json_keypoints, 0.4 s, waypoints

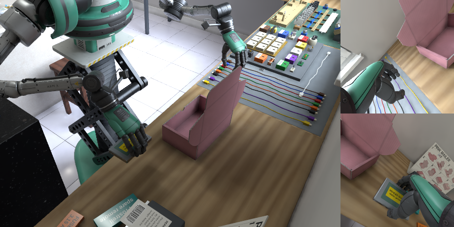R 409 -269 882, -1 -1 -100, 100 4 -1, 72, tips 15 3 125, 21 90 126, 4 90 126, -13 90 121, -27 88 109. L 462 281 903, 0 -1 -100, -97 25 0, 39, tips 15 -20 124, 21 -74 125, 4 -74 125, -13 -75 121, -28 -77 110. Base. Camera 846 -684 1535, -43 61 -67, 81 59 2
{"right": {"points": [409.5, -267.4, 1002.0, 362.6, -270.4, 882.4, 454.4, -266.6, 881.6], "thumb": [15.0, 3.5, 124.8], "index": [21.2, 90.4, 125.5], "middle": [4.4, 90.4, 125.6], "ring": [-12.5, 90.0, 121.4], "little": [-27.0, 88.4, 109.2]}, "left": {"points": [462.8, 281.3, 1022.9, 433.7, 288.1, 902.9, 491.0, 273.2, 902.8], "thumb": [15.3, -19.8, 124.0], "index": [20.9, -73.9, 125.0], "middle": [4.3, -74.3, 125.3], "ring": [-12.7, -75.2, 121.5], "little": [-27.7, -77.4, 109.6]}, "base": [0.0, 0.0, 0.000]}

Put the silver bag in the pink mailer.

{"right": {"points": [451.1, -106.4, 1003.2, 412.7, -105.9, 883.2, 489.5, -107.9, 883.2], "thumb": [15.4, 13.9, 125.3], "index": [20.9, 84.6, 126.0], "middle": [4.7, 87.4, 125.6], "ring": [-12.1, 87.9, 121.4]}, "left": {"points": [462.2, 281.4, 1023.3, 433.0, 288.2, 903.4, 490.7, 273.1, 903.3], "thumb": [15.5, -19.5, 124.1], "index": [20.9, -74.0, 125.1], "middle": [4.2, -74.5, 125.4], "ring": [-12.7, -75.9, 121.4], "little": [-27.8, -77.1, 109.6]}, "base": [-0.1, -0.1, 0.000]}
